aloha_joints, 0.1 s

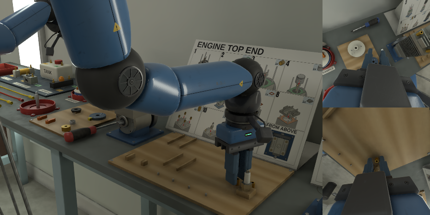R joints 8 7 80 0 -87 -76, 471 -273 22, 0 0 -100, 93 -37 0, 22. L joints 24 10 96 36 -84 -57, 578 295 189, 54 -40 -74, -60 -80 0, 24. Torso joints 798. Base. Camera -175 -603 415, 72 61 -31, 65 -76 0
[0.419, 0.172, 1.681, 0.626, -1.462, -1.003, 0.25, 0.145, 0.119, 1.405, 0.000, -1.523, -1.335, 0.23, 0.798, 0.000, 0.000, 0.000]

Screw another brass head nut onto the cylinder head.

[0.419, 0.172, 1.682, 0.626, -1.462, -1.003, 0.25, 0.146, 0.119, 1.405, 0.000, -1.523, -1.335, 0.00, 0.798, 0.000, 0.000, 0.000]
